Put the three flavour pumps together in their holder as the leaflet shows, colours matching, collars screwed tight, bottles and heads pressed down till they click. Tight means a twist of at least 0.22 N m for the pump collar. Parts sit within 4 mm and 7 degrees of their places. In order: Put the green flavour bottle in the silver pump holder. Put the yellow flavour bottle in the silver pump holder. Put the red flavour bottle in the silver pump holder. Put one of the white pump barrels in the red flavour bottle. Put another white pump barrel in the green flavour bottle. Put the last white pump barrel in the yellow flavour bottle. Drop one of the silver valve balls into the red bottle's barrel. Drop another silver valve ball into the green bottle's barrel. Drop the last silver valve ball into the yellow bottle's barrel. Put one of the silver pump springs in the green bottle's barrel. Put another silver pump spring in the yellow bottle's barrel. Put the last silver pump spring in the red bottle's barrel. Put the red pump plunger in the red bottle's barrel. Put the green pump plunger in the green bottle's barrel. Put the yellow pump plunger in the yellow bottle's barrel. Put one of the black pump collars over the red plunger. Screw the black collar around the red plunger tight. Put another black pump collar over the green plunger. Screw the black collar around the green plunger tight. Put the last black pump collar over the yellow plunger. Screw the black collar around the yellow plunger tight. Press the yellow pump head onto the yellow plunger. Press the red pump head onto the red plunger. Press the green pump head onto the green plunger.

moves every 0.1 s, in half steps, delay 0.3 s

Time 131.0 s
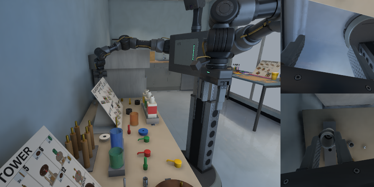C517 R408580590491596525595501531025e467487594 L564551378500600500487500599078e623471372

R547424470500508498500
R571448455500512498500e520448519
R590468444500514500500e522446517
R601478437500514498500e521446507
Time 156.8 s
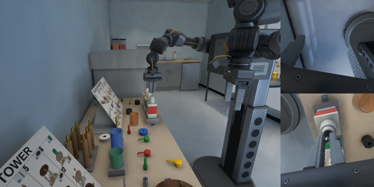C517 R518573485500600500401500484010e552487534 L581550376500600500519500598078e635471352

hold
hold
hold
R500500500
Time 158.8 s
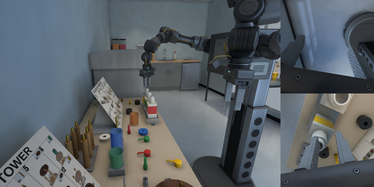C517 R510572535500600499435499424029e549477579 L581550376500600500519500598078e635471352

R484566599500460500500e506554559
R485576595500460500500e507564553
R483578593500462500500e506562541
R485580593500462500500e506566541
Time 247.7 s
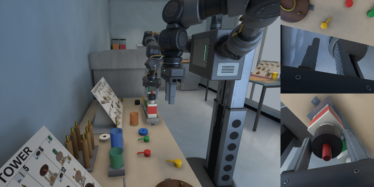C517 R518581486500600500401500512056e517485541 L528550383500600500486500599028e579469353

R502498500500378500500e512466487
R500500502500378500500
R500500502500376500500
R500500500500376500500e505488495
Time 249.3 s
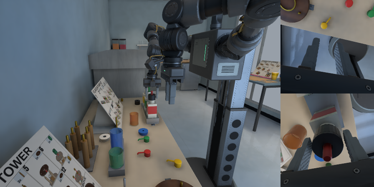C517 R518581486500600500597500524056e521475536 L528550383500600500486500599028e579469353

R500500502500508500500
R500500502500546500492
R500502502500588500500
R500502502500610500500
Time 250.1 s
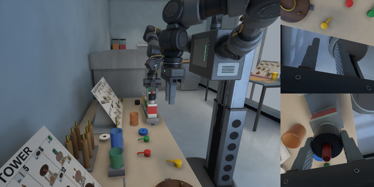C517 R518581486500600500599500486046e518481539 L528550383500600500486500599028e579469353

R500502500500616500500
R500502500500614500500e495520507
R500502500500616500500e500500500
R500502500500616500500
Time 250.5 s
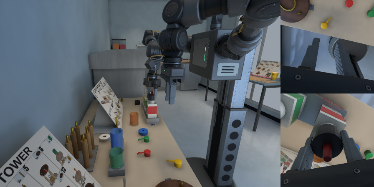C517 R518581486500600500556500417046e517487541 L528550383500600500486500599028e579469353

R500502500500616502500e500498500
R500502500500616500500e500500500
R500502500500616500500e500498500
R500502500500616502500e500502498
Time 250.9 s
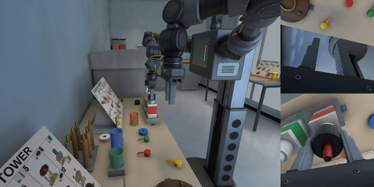C517 R518581486500600500477500403046e517488542 L528550383500600500486500599028e579469353

R500502500500616502500e500502498
R500502500500616502500e500500500
R500502500500616502500
R500502500500614502500e500502498
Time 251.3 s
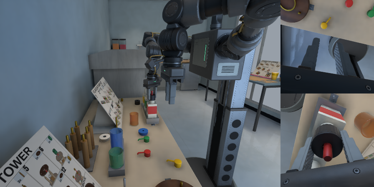C517 R518581486500600500413500451046e517488542 L528550383500600500486500599028e579469353

R500502500500616502500e500502498
R498502500500616502500
R498502500500610502500e500500500
R498502500500570502500
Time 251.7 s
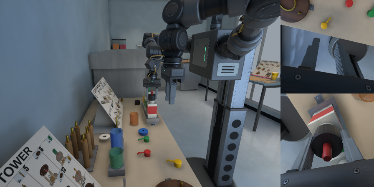C517 R518582486500600500405500530046e516488542 L528550383500600500486500599028e579469353

hold
hold
hold
R498500500500500500510
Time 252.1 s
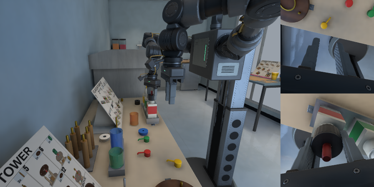C517 R518582486500600500440500580046e516489542 L528550383500600500486500599028e579469353

hold
hold
hold
R500498500500474502500e503486496
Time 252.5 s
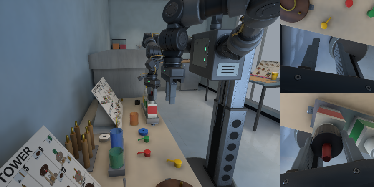C517 R518582486500600500441500581056e516489542 L528550383500600500486500599028e579469353

R502498500500430502500
R502498500500396500500
R502500500502386500500e508472489
R498500500500386500500
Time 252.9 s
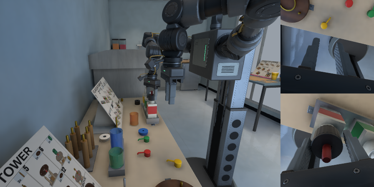C517 R518582486499600500425500566056e517487542 L528550383500600500486500599028e579469353

R500500502500384500500
R500500500500384500500e510470487
R502500500500384500500
R500498500500384500500
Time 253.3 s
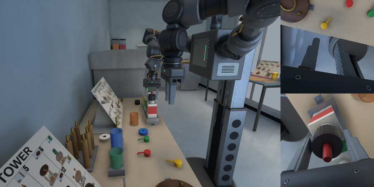C517 R518582486500600500400500490056e518482540 L528550382500600500486500599028e579469353

R500498500500384500500
R500500500500384500500e507486493
R500500500500386500500e503496496
R500500502500384500500e500502500
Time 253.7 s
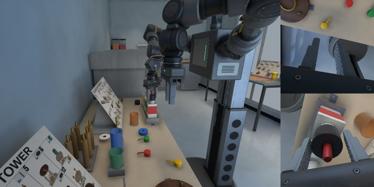C517 R518582486500600500440500420056e520476537 L528550383500600500486500599028e579469353

R500500502500384500500e500500500
R500500502500384500500e500502500
R500498500500384500500e500500500
R502500500500384500500e500500500
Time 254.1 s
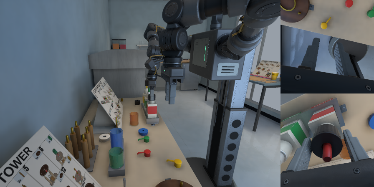C517 R518582486500600500518500402056e521475537 L528550383500600500486500599028e579470353

R502500500500384500500e500498498
R500500500500384500500e500500500
R500500500500384500500e500500500
R500500500500382500500e500500500
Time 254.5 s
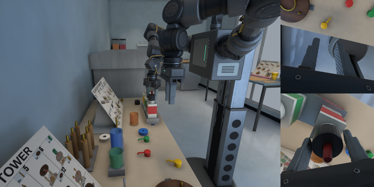C517 R518582486500600500585500447056e521475536 L528550383500600500486500599028e579469353

R500500500500384500500e497504504
R500500500500408500483
R500500502500452500500
hold
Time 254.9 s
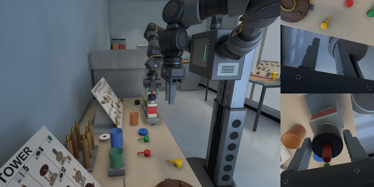C517 R518582486500600500596500526056e521475536 L528550383500600500486500599028e579469353

hold
hold
hold
R500500500500526500500
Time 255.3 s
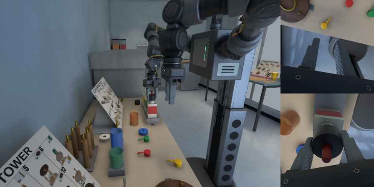C517 R518582486500600500589500546047e521475536 L528550383500600500486500599028e579469353

R500502500500570500490
R500502500500602500500
R500502500500614500500
R500502500500618500500
R500502500500618500500
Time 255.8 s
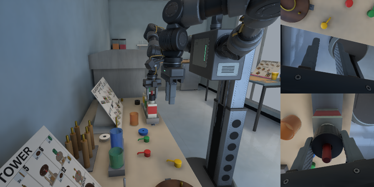C517 R518582486500600500599500517047e520478538 L528550383500600500486500599028e579469353

R500502500500616502500
R500502500500614502500
R498502500500616500500
R498502500500616502500e495516507
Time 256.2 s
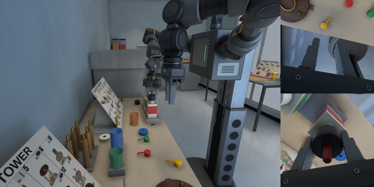C517 R518582486500600500579500438047e517485541 L528550383500600500486500599028e579469353

R500502500500616502500e500502498
R500502500500616500500
R500502500500616500500e500498502
R498502500500616500500e500498500
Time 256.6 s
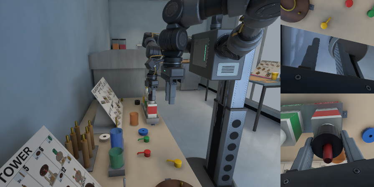C517 R518582486500600500509500400047e517488542 L528550383500600500486500599028e579469353

R500502500500616502500e503490494
R500502500500616502500
R500502500500616500500e500498500
R500502500500616500500e500500500
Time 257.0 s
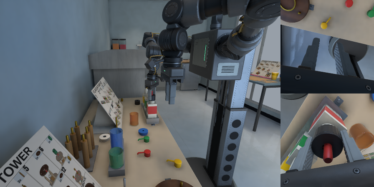C517 R518582486500600500432500426047e517488542 L528550383500600500486500599028e579469353

R500502500500616502500e500500500
R500502500500616502500e500500500
R500502500500616500500
R500502500500616502500e497510504
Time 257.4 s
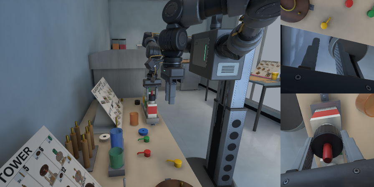C517 R518582486500600500400500500047e517489542 L528550383500600500486500599028e579470353

R500502500500592502500e500498500
R500502500500546500500
R500502500500514500500
hold
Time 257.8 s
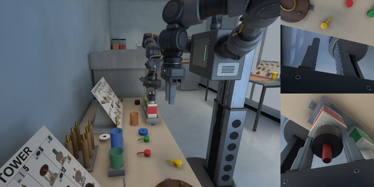C517 R518582486500600500431500573047e516489542 L528550383500600500486500599028e579469353

hold
R500500500500498500510
R500500500500498500509
hold
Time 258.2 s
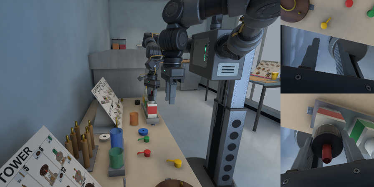C517 R518582486500600500441500581047e516489542 L528550383500600500486500599028e579469353

hold
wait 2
R500498500500476500500
R500500500500432500500e505478493
R500500502500398502500
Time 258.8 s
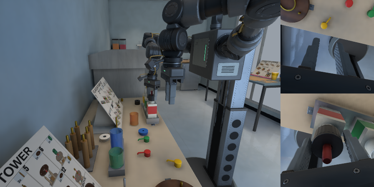C517 R518582486500600500440500580056e516489542 L528550383500600500486500599028e579469353

R500500500500384502500
R500498500500384500500
R502498500500384500500e510470485
R500500502500384500500
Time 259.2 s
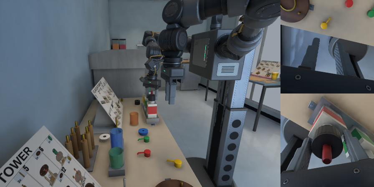C517 R518582486499600500409500541056e517484541 L528550383500600500486500599028e579470353

R500500500502384500500
R500500500502386500500e512472484
R500498500500384500500
R502500500500384500500e502492498
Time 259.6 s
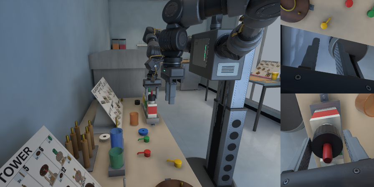C517 R518582486500600500408500460056e519479538 L528550383500600500486500599028e579469353

R500500500500384500500
R500500502500386500500e497504504
R500498502500386500500
R502500500500384500500e500500500
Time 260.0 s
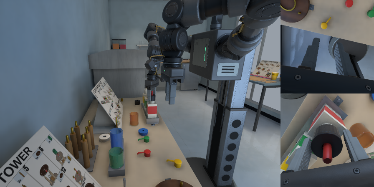C517 R518582486500600500468500405056e521476536 L528550382500600500486500599028e579469353

R500500500500384500500e497506504
R500500500500386500500
R500500502500384500500e498506502
R500500500500384500500
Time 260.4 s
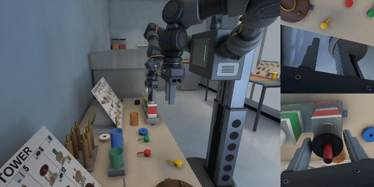C517 R518582486499600500547500412056e521476536 L528550383500600500486500599028e579469353

R500500500500384500500e498504502
R500498500500384500500
R500500500500384500500e500502500
R500500500500408500483e498508502
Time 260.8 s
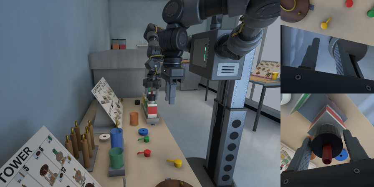C517 R518582486500600500597500475056e521476536 L528550383500600500486500599028e579469353

R500500502500452500500
hold
hold
R500500502500526500500
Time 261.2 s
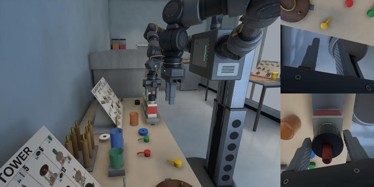C517 R518582486500600500590500544049e520476537 L528550382500600500486500599028e579469353

R500502502500570500500
R500502502500604500500
R500502502500614500500
R500502502500616500500
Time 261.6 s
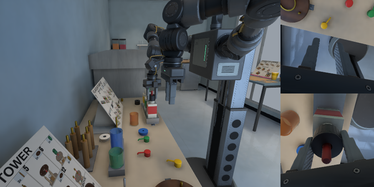C517 R518582486500600500594500535047e520478538 L528550382500600500486500599028e579469353

R500502502500618500500
R500502502500616500500
R500502502500616500500e495522505
R500502500500616500500
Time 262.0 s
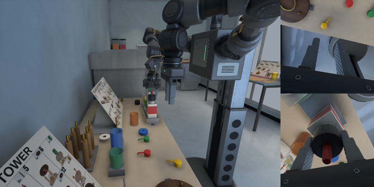C517 R518582486500600500590500456047e518484540 L528550382500600500486500599028e579469353

R500502500500616500500e498514502
R500502500500614500500e497510504
R500502500500616500500e497510504
R500502500500616500500e500500500
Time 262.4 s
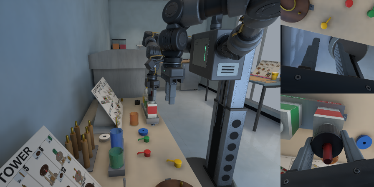C517 R518582486500600500529500404047e517488542 L528550383500600500486500599028e579469353

R500502500500616500500
R500502500500616500500e500498500
R500502500500616500500e500498500
R500502498500616502500e500498498
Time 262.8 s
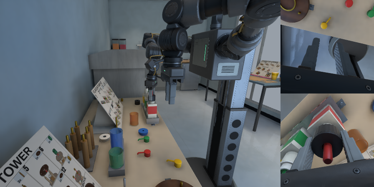C517 R518583486500600500449500414047e516489542 L528550383500600500486500599028e579470353

R500502498500616502500e500500498
R500502498500616502500e500496500
R500502498500616502500e500498500
R498502498500616502500
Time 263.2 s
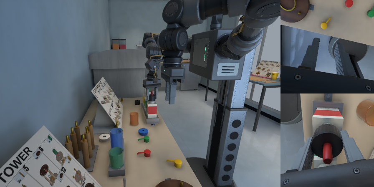C517 R518583486500600500402500479047e516489542 L528550383500600500486500599028e579469353

R498502498500616502500e498518502
R498502500500590502500e500504498
R498502500500548502500
hold
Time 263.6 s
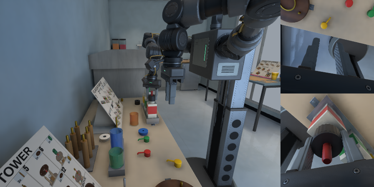C517 R518583486500600500419500558047e516491542 L528550383500600500486500599028e579469353

hold
hold
R500500500500500500517
hold
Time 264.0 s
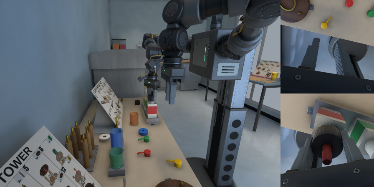C517 R518583486500600500440500580047e516490542 L528550382500600500486500599028e579469353

hold
hold
R500488500
R502466500
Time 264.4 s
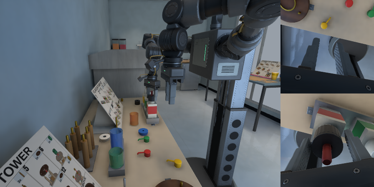C517 R518583486500600500440500580064e516490542 L528550383500600500486500599028e579469353

R500438500e508442503
R500412500e516412504
R502410500500500500506e517418506
R502432500
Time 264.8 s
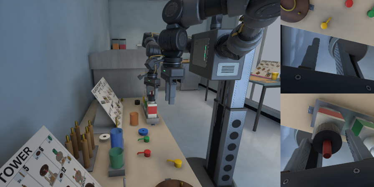C517 R518576486500600500440500580064e517485543 L528550383500600500486500599028e579469353

R500464502
R498486502
hold
hold
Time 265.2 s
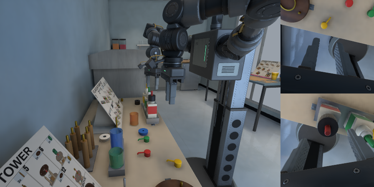C517 R518562486499600500440500580070e519473544 L528550383500600500486500599028e579469353

hold
hold
hold
hold
